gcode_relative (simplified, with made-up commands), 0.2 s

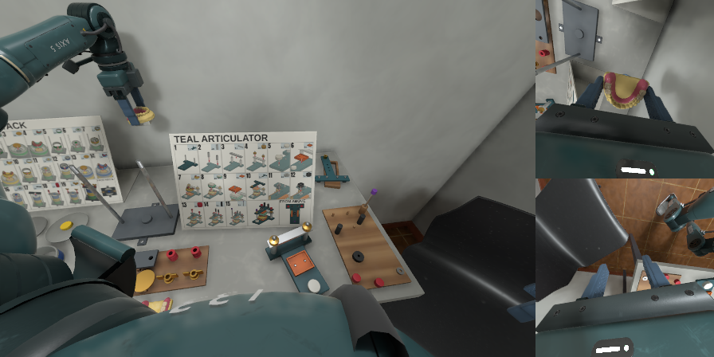R 362 -355 150, 0 0 -100, -78 63 1, 60. L 460 576 280, 0 0 -100, 85 53 0, 69. Base. Head 22 44. Camera 106 31 538, 67 27 -70, 37 -93 0

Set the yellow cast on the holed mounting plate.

T2 G91 G1 X-4.1 Y-22.2 Z23.9 A-0.1 B-0.1 C-4.2 S59.1
